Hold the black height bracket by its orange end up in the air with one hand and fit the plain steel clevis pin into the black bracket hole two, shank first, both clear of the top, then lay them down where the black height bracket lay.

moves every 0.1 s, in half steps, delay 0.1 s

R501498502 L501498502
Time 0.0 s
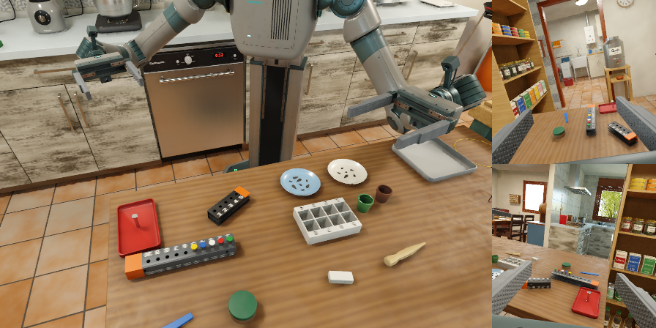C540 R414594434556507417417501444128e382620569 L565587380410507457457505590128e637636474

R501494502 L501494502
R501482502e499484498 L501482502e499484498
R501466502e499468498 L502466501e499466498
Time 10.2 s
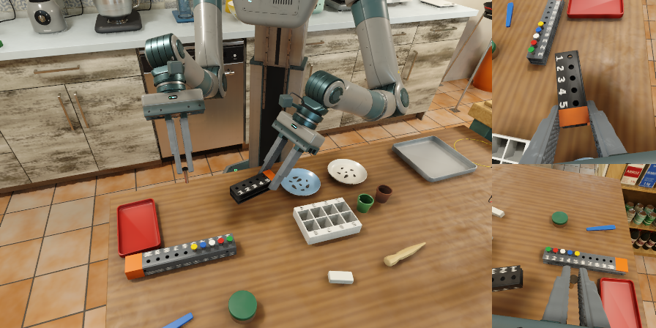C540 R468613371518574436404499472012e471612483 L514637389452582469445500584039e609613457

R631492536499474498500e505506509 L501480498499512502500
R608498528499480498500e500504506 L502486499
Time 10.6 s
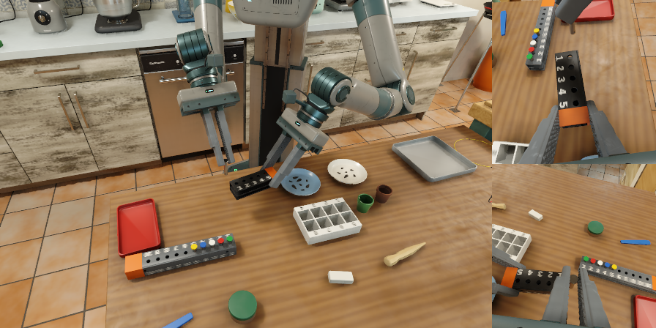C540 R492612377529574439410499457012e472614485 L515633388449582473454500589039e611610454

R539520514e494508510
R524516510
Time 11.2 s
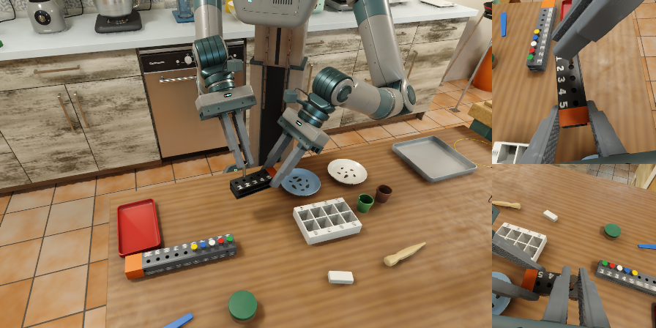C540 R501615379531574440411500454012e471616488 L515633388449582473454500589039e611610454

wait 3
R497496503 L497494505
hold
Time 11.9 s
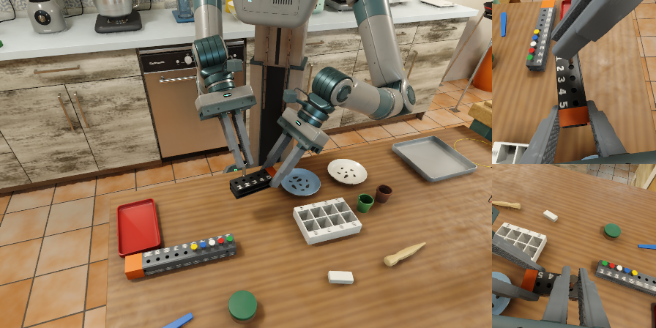C540 R501615379531574440411500454012e471616488 L515633388449582473454500589039e611610454

L499496502
hold
R499498502500500500509
R499504504
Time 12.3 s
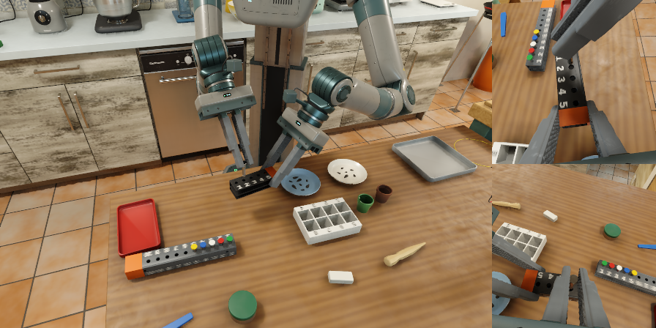C540 R501615379531574440411500454012e471616488 L514633388449582473454500589039e611610454

R499508504499500502509
R499512504499500502509
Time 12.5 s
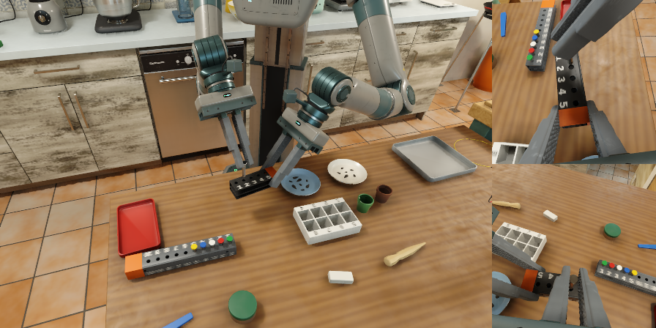C540 R501615379531574440411500454013e471616488 L514633388449582473454500589039e611610454

R499512502498500501509
R499512502500500500509
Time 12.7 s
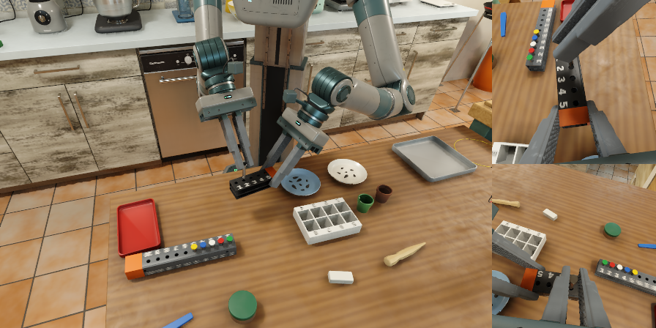C540 R501617380530574440411499454013e471616489 L514633388449582473454500589039e611610454

R499510502
R499510502500500500509
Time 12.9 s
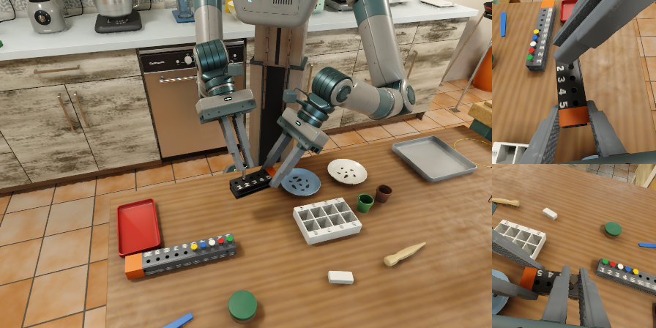C540 R501618380531574440411499454013e471617489 L514633388449582473454500589039e611610454

R499510502
hold
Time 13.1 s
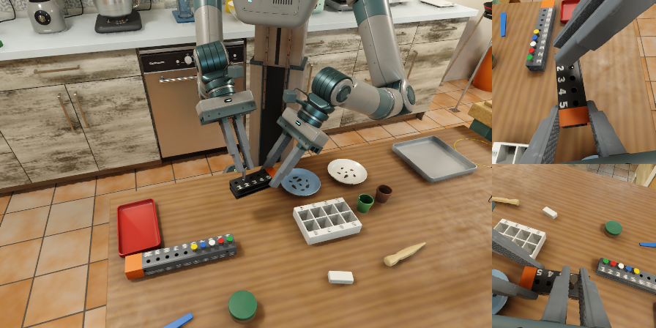C540 R501618379530574440411499454013e471617490 L514633388449582473454500589039e611610454

hold
hold
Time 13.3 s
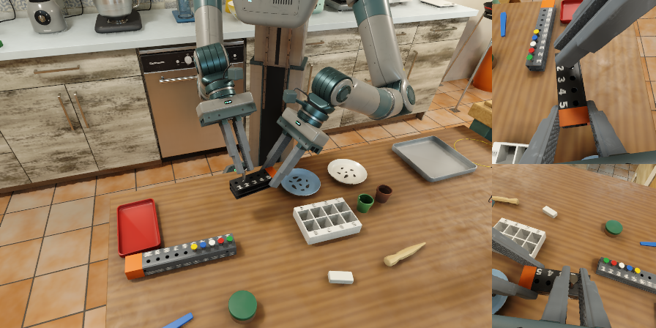C540 R501619379530574440411499454013e471617490 L514633388449582473454500589039e611610454

hold
R497504503
R497512503
R497518503
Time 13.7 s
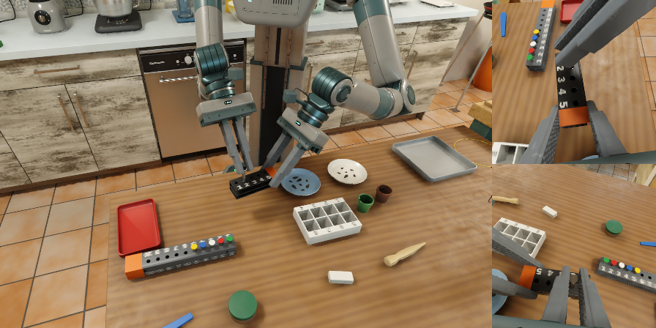C540 R501620379530574440411499454013e471617490 L514633388449582473454500589039e611610454

R499518502
R499516502
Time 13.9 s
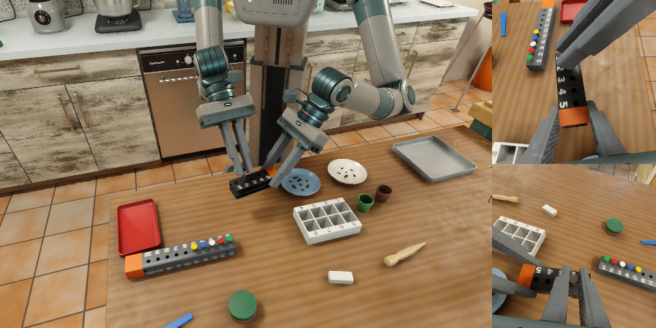C540 R501621379531574440411499454013e471618491 L514633388449582473454500589039e611610454

R499514502
R499512502
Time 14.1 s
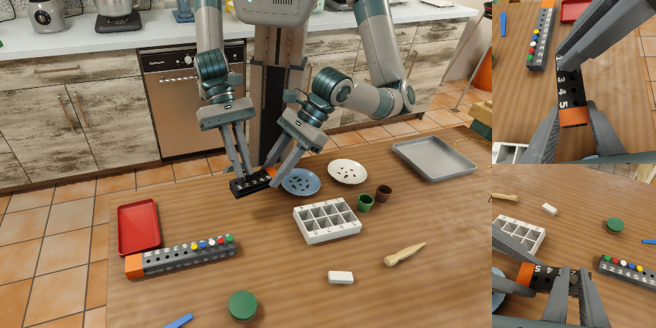C540 R501623379531574440411499454013e471618492 L514633388449582473454500589039e611610454

hold
hold
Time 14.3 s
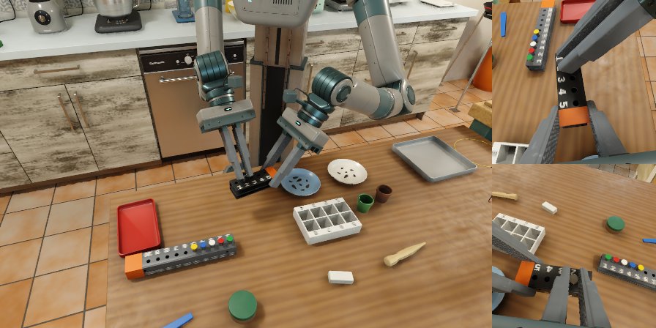C540 R501624379531574440411499454013e471618492 L514633388449582473454500589039e611610454

R499500504500500500521
hold
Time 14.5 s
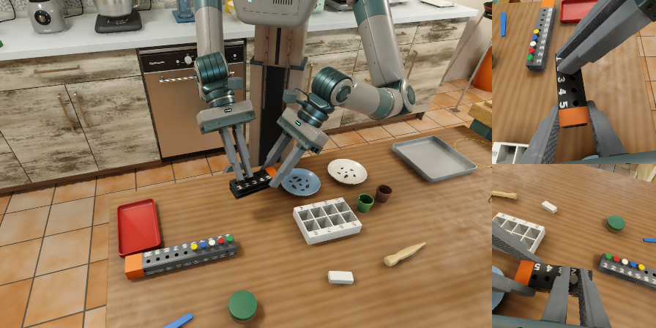C540 R501625379531574440411499454013e471619492 L514633388449582473454500589039e611610454

hold
R499498502
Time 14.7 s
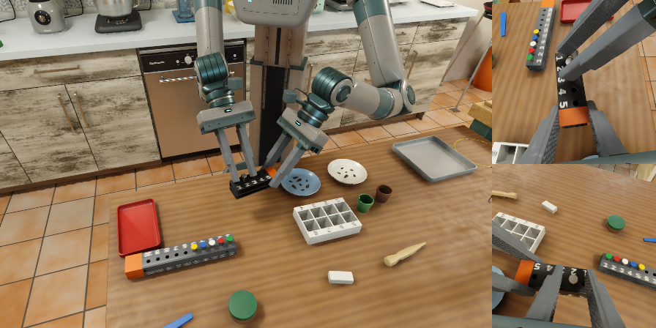C540 R501625379530574440411499454034e471619493 L514633388449582473454500589039e611610454

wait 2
R493482512500500500503 L497512503499496502500
R488466522500500500508e489498497 L491528507499490502500
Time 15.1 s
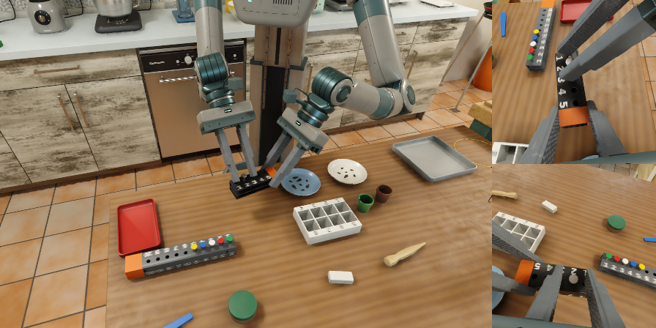C540 R501625379530574440411499454034e471619493 L514633388449582473454500589039e611610454

R483446536e484498496 L484532511501480502500
R479434543500500500505e484496494 L476524517500470500500
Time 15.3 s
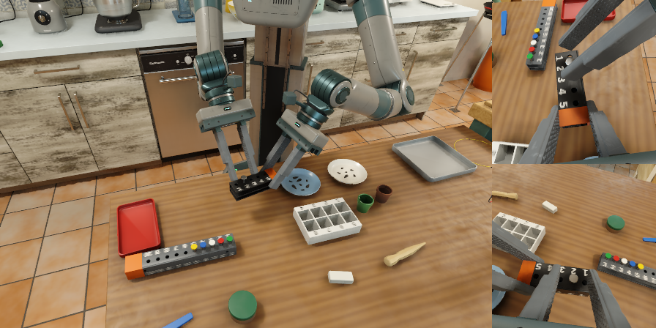C540 R500624380530574440411499454042e471619493 L514634388449582473453500588039e611611455

R476428548e485496492 L470516519500462500500
R476428548e486494487 L469518521498460501500
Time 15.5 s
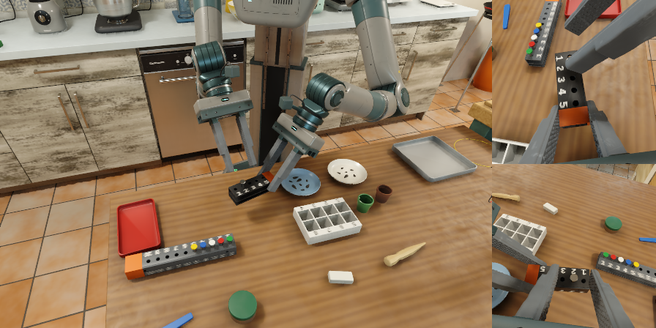C540 R498618384530574440411499454047e470619492 L513638389452582469446500584039e608614458

R480438541 L472534518499464502500
R486452531 L477550515499470502500
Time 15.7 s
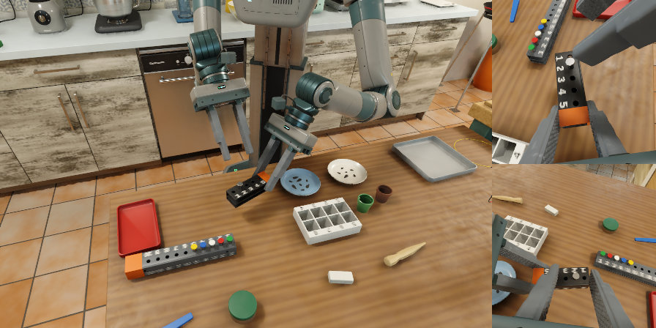C540 R496612388530574440411499454047e469618492 L510640390456582464436500577039e603617461

R491470521 L486558510
R495484512500500500503 L493554506
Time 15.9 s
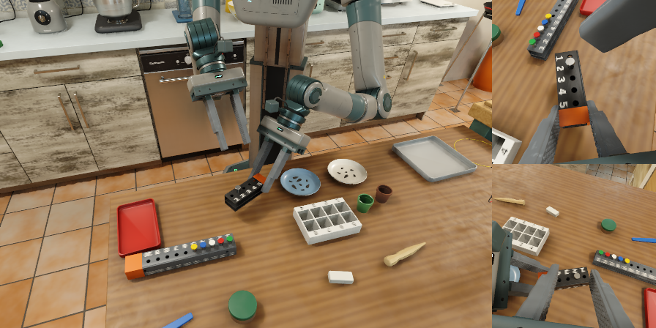C540 R495608390530574440411499454047e468618491 L508644391459582459429500571039e600620464

L497542505
L501530504498498501500
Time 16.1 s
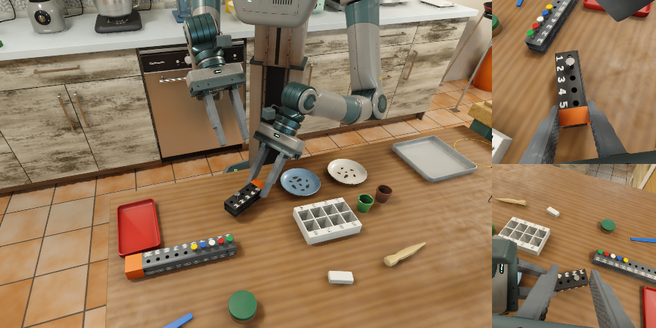C540 R494606391530574440411499454050e468618491 L507649392461582458427500568039e598622467

L501516504
hold
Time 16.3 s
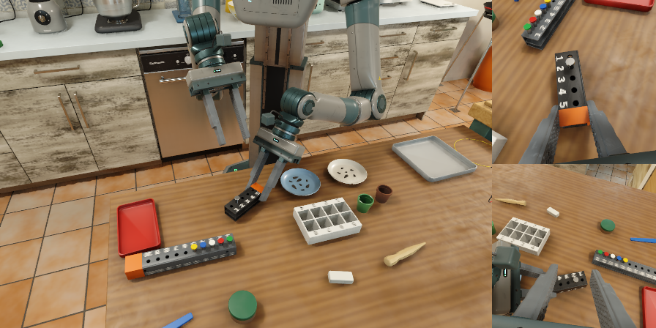C540 R494606391530574440411499454050e468618491 L507651391461582458427500568039e599622469

hold
hold
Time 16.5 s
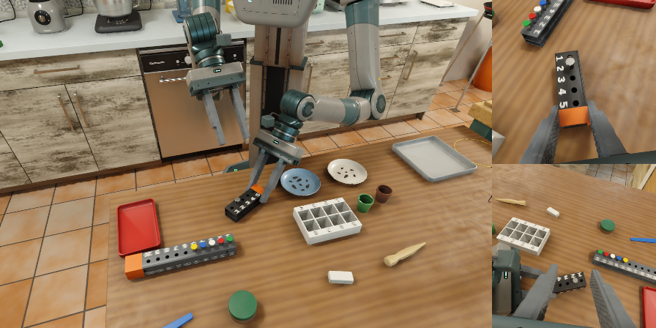C540 R494606391530574440411499454050e468618491 L507653392461582458426500567039e599623469

L499500502500500500514
hold
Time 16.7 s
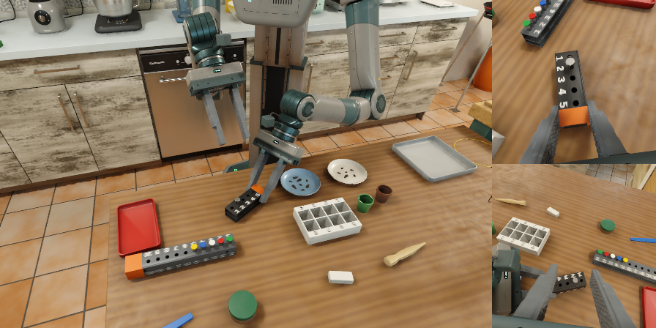C540 R494606392530574440411499454050e468618491 L507653392461582458426500567039e599623469

hold
hold
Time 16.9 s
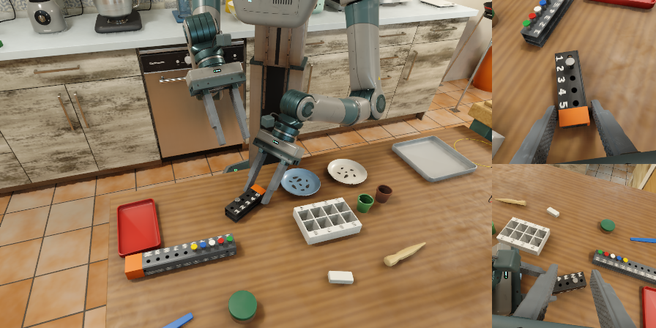C540 R494606392530574440411499454050e468618491 L507653392461582458426500567053e598623469

L502486506500500500503
L507468510e499498498
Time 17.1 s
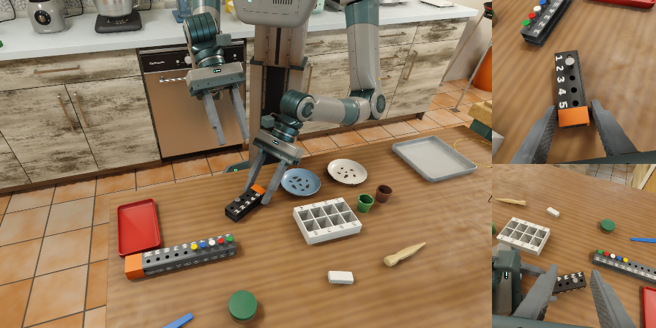C540 R494606392530574440411499454050e468618491 L507653392461582458426500567053e598623469

L515442517500500500506
L521420523
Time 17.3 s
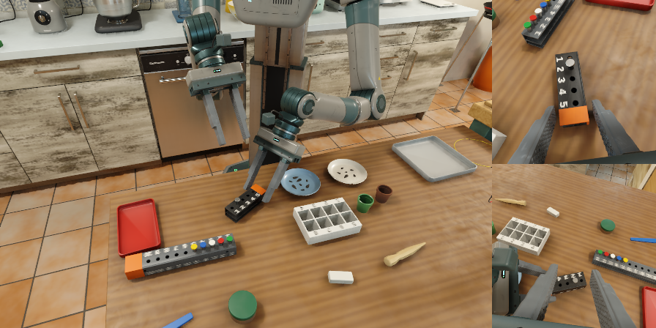C540 R494606391530574440411499454050e468618491 L508651392461582458426500567062e599623469

L525406528500500500505
L525400530
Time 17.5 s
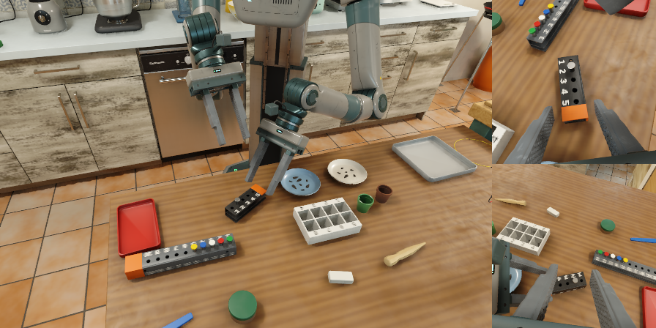C540 R494606391530574440411499454050e468617491 L509646394461582458426500567062e600622469

L523408529
L517424524
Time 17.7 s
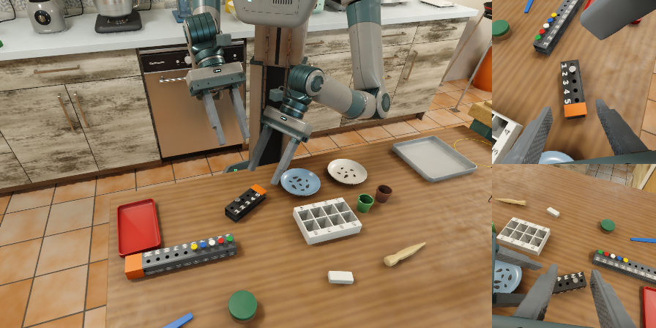C540 R494606392530574440411499454050e468617491 L512636397461582457426500567067e601621467

L513446517
hold
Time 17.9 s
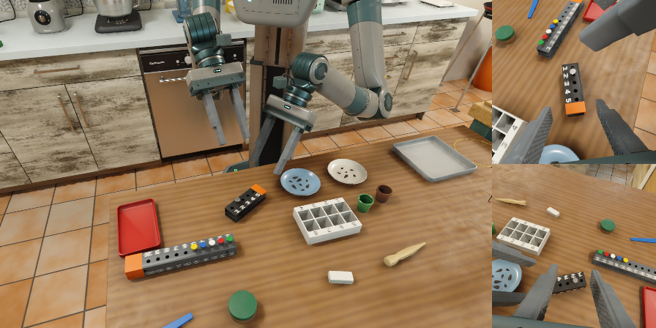C540 R494606392530574440411499454050e468617491 L513630398461582457426500567067e602620465

L502486506499500498503
L499494502
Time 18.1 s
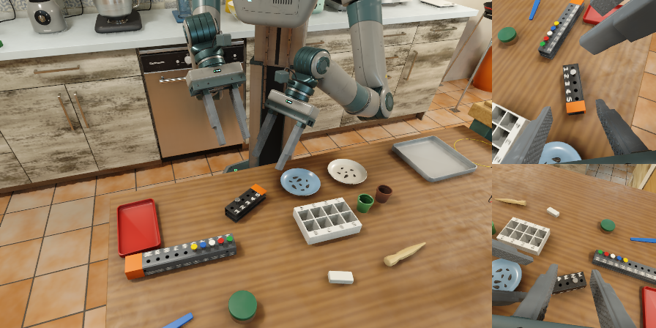C540 R494606391530574440411499454050e468617491 L514628399461582458426500567068e602619464

hold
L499498502500500500500
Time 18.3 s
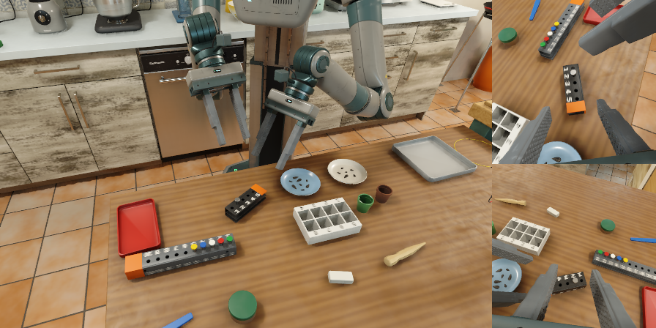C540 R494606391530574440411499454050e468617491 L514628399462582457426500567070e602619463

hold
hold
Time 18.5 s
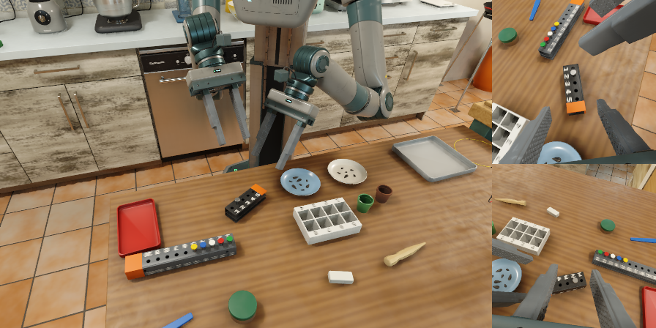C540 R494606391530574440411499454050e468617491 L514628399462582457426500567070e601619463

hold
hold
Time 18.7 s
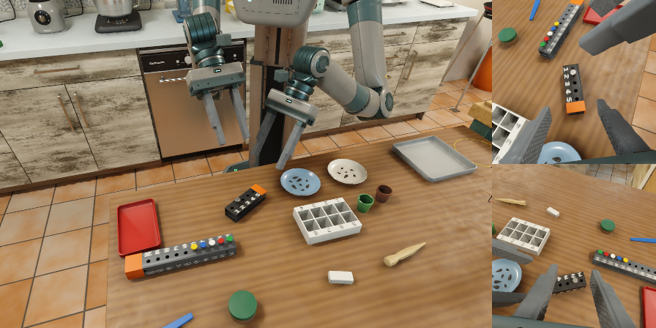C540 R494606391530574440411499454050e468617491 L514628399461582457426500567070e601619463

hold
hold
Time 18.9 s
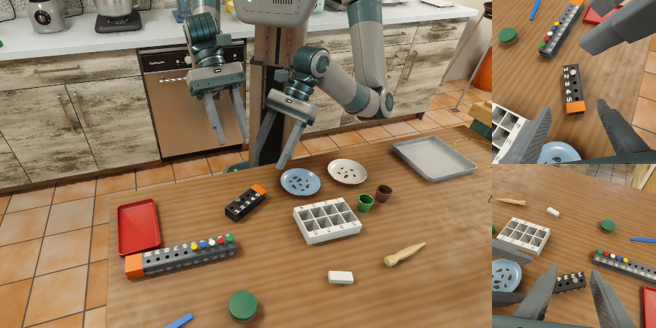C540 R494606391530574440411499454050e468617491 L514628399461582457426500567070e601619463

hold
hold
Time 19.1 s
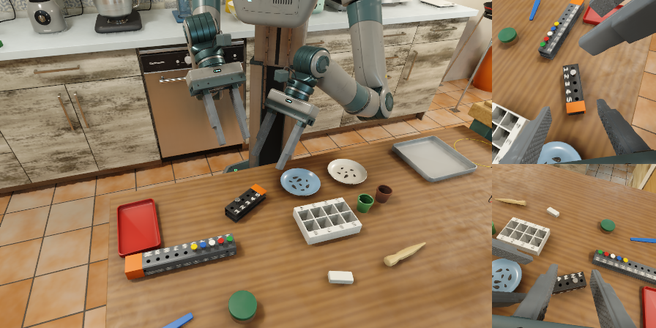C540 R494606391530574440411499454050e468617491 L514628399461582457426500567070e601619463

done
